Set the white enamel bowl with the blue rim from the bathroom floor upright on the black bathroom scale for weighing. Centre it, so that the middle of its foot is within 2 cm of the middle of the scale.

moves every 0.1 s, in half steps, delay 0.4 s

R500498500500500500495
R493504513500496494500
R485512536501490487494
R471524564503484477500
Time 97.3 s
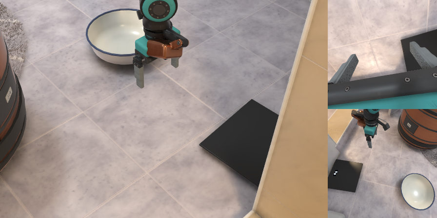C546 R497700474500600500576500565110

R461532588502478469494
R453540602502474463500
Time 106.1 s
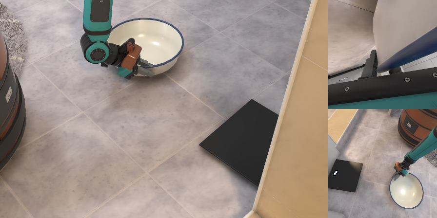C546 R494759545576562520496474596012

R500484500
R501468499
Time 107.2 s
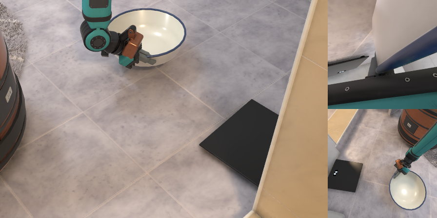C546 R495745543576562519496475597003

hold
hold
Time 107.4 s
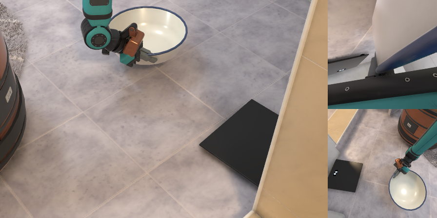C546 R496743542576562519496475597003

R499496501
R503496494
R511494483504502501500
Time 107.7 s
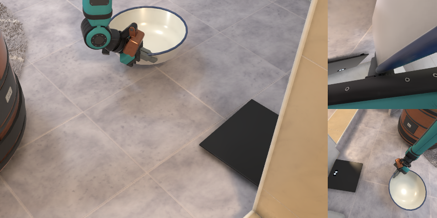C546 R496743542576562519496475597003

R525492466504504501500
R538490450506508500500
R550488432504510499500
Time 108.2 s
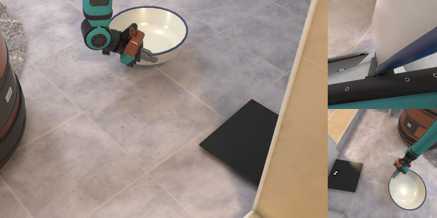C546 R497743541576562519496475597003

R577490393503516500500
R581490389503516500500
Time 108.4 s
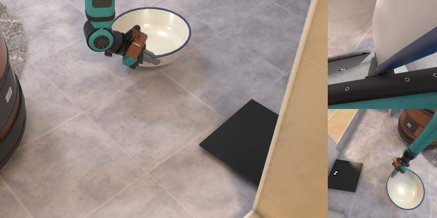C546 R500742536577562518499474597003

R582492385504516499500
R582492385504516499500
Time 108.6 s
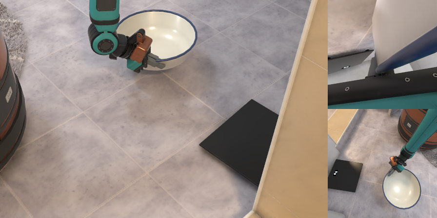C546 R504742531577562516501474596003

R582492385504518499500
R581492383503518500500
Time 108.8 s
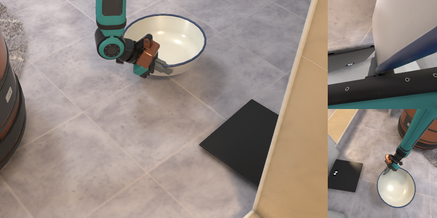C546 R510741523578562513505474596003

R582492385503518500500
R581494383503516500500
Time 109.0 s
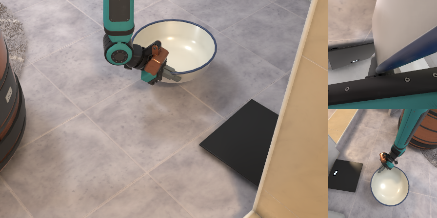C546 R516741514578562510509474596003

R581494386504516499500
R581496386504516499500
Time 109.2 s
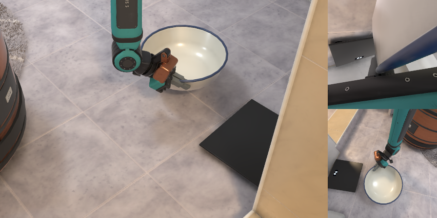C546 R523741505578562506513473595003

R581496386503518497500
R582498385501518499500
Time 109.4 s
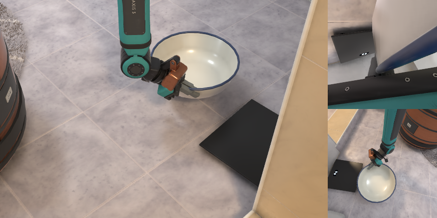C546 R530740495578562502518473595003

R582500385501518499500
R581502386503516500500
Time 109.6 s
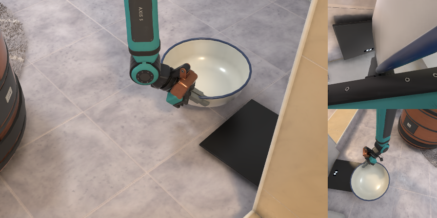C546 R536740486578562499522473594003

R581508386504516499500
R578514389504516499500
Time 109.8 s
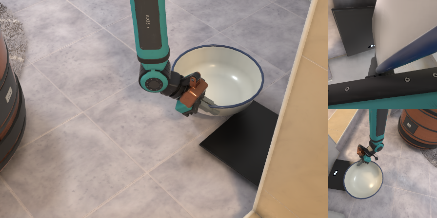C546 R543741477578562496526473593003

R572520395503514497500
R561528412503512497500
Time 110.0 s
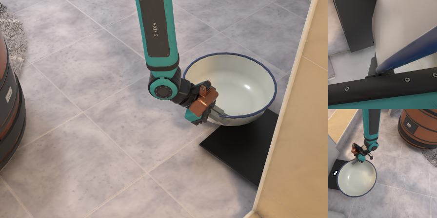C546 R550741467578562491531473591003

R546538433501510499500
R531542457
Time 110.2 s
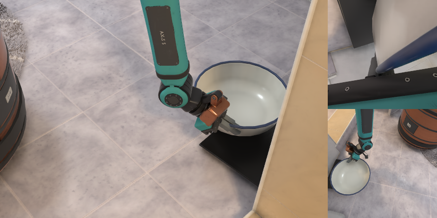C546 R556742458577562488535473590003

R515538479
R506530491
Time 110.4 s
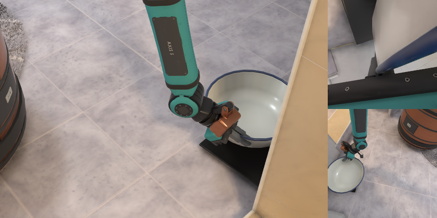C546 R562744449577562485539473588003

R501518499
R499512501
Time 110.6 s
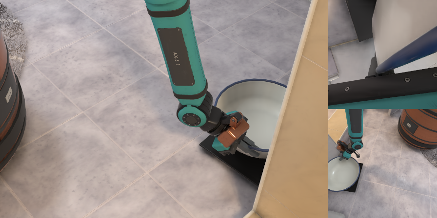C546 R567747443576562482542473587003

hold
R500498503503500497500
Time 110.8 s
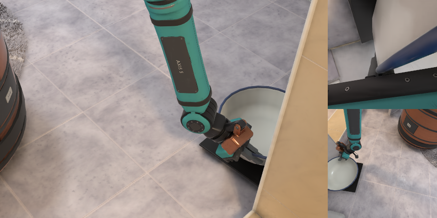C546 R569751440576562481543474586003

hold
hold
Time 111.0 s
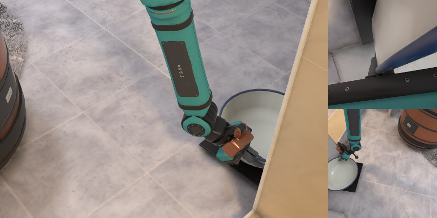C546 R569753440576562481543474586003

R500498500
R500496500
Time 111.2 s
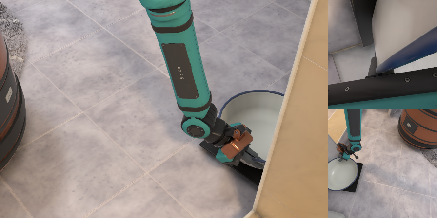C546 R569754440576562481543473586003

hold
hold
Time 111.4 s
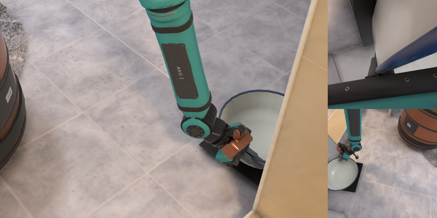C546 R569754440576562481543473586003

hold
R500496500500500500527
hold
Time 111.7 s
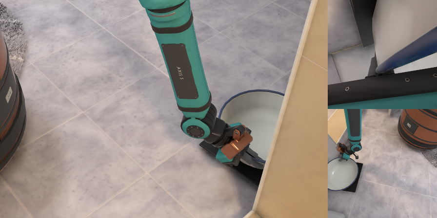C546 R569754440577562481543473586003

hold
hold
R499496501500500500526
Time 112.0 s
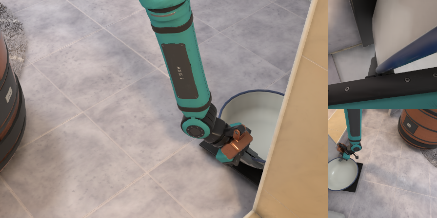C546 R569754440576562481543473586003

R492486500
R482470502500500500519
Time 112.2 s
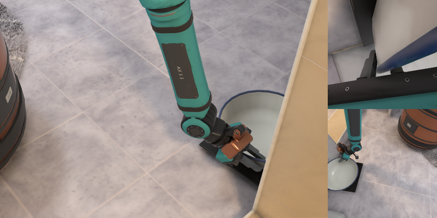C546 R569754440576562481543473586030

R466446500
R455426500500500500513
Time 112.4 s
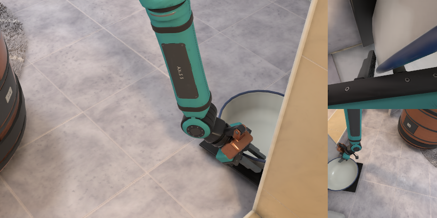C546 R569754440576562481543473586040

R443408503
R438398506500500500514
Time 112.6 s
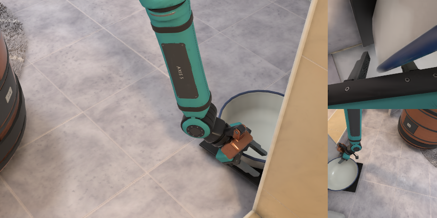C546 R569753440576562481543473586056

R435398509
R436404511500500500513
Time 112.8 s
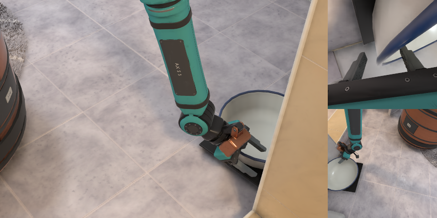C546 R567750440576562481543473586069

R446418509
R455434509
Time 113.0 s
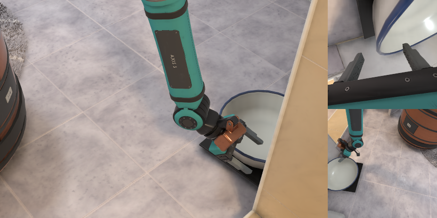C546 R562744440576562481543473586082

R470456505
R483476503
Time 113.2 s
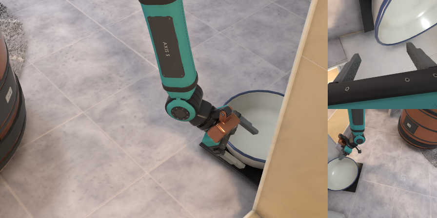C546 R557736441576562481543473586096

hold
hold
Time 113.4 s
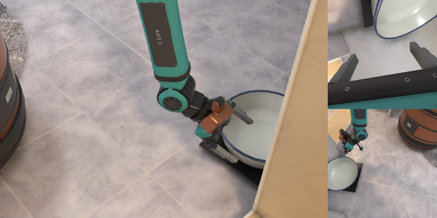C546 R552729442576562481543473586110

hold
hold
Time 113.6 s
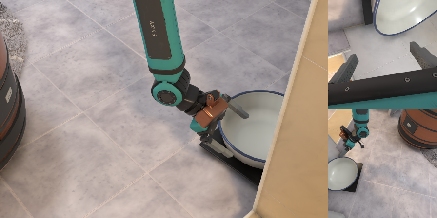C546 R549724442576562481543473586110

R500496500
R500494500
